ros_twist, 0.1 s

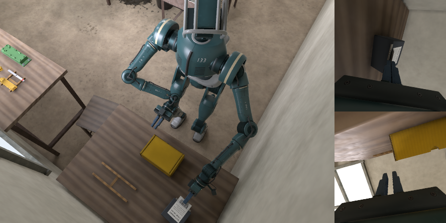R 451 -29 910, 98 -4 -20, 5 100 3, 13. L 699 354 894, 86 -11 -50, 50 -6 86, 0. Base. Camera 830 361 2227, -34 -26 -90, -56 83 -2

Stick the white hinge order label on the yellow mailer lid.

right_twist: {linear: {x: 0.000, y: 0.000, z: 0.000}, angular: {x: 0.00, y: 0.00, z: 0.00}}
right_gripper: {position: 0.013}
left_twist: {linear: {x: -0.009, y: 0.004, z: 0.140}, angular: {x: 0.00, y: 0.00, z: 0.00}}
left_gripper: {position: 0.000}
cmd_vel: {linear: {x: 0.000, y: 0.000}, angular: {z: 0.00}}
